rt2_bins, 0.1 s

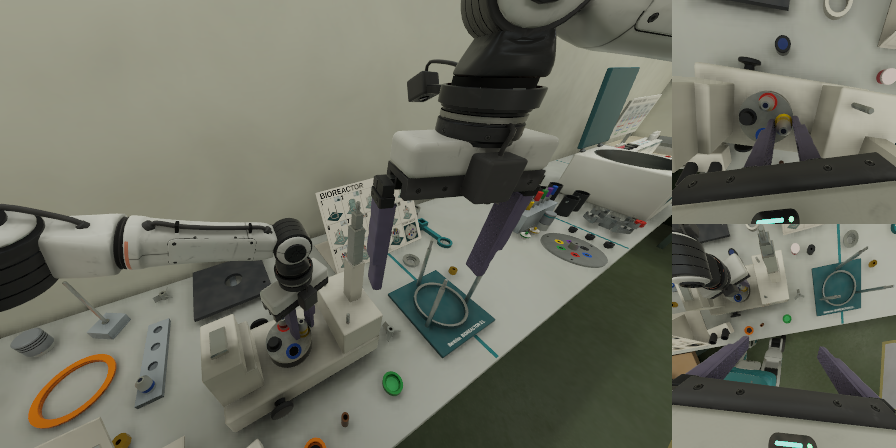R 336 -162 1161, 0 0 -100, 0 -100 0, 128. L 453 18 878, 0 1 -100, 59 -81 0, 31. Base. Head -9 35. Camera 157 -14 1374, 81 -13 -58, -16 -99 0

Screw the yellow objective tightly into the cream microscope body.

0 128 128 128 128 128 128 0 128 128 128 128 128 171 194 128 128 128 128 128
